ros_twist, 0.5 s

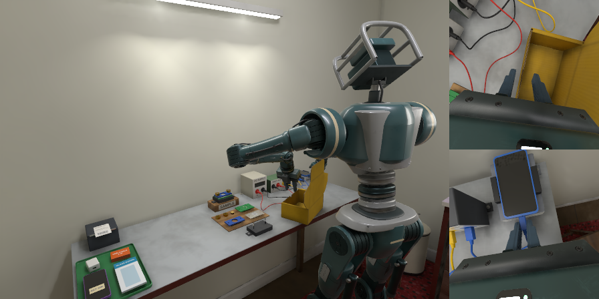R 679 -240 44, 48 12 -87, 26 -97 1, 12. L 382 111 122, 21 -31 -93, -83 -55 0, 35. Base. Camera -684 793 629, 93 -29 -23, -30 -95 -4

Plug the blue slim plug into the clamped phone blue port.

right_twist: {linear: {x: 0.008, y: 0.002, z: -0.003}, angular: {x: 0.00, y: 0.02, z: 0.00}}
right_gripper: {position: 0.000}
left_twist: {linear: {x: 0.000, y: 0.000, z: 0.000}, angular: {x: 0.00, y: 0.00, z: 0.00}}
left_gripper: {position: 0.035}
cmd_vel: {linear: {x: -0.001, y: 0.000}, angular: {z: -0.002}}
